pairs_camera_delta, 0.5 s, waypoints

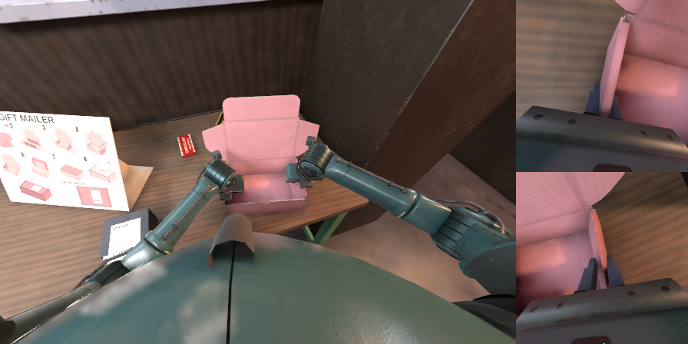R 135 26 681, -3 26 97, 100 -7 5, 18. L -101 65 697, -4 28 96, 100 -6 6, 9. Base. Head -5 52. Camera 1385, 0 -62 -78

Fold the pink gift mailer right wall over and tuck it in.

R: position x=+4 y=+9 z=+13 rotation rx=-1.0 ry=-0.2 rz=-0.2 grip=-12 | L: position x=+0 y=+14 z=+16 rotation rx=+0.5 ry=+0.3 rz=+0.4 grip=-9 | base forward=+0 left=+0 turn_left=+0.0
